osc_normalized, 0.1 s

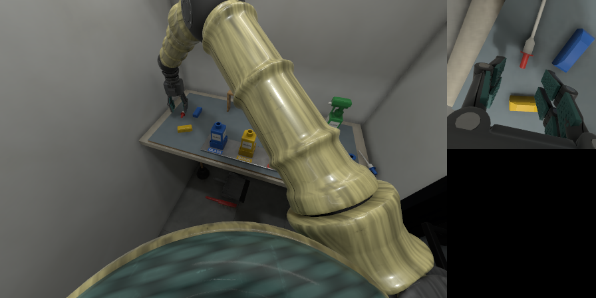R 916 40 94, 0 0 -100, -26 -96 0, 56. Camera 126 -17 643, 63 -15 -76, -22 -97 0

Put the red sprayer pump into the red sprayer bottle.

[-0.003, -0.002, -0.032, 0.000, 0.000, -0.007, -0.01]
